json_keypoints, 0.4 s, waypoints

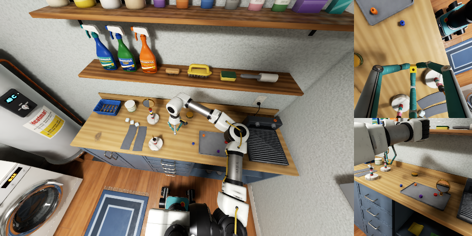R 552 48 167, 0 0 -100, -54 84 0, 16, tips 0 -14 199, 14 7 198, -11 6 198. Camera 109 0 965, 58 5 -82, 7 -100 0
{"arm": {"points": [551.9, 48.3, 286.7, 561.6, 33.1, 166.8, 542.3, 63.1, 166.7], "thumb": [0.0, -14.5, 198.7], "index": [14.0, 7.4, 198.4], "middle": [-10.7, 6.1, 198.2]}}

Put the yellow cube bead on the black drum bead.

{"arm": {"points": [499.2, 211.6, 318.7, 503.6, 202.7, 198.7, 495.2, 221.6, 198.8], "thumb": [1.0, -4.5, 195.7], "index": [2.4, -1.8, 193.4], "middle": [-2.1, 0.9, 195.0]}}
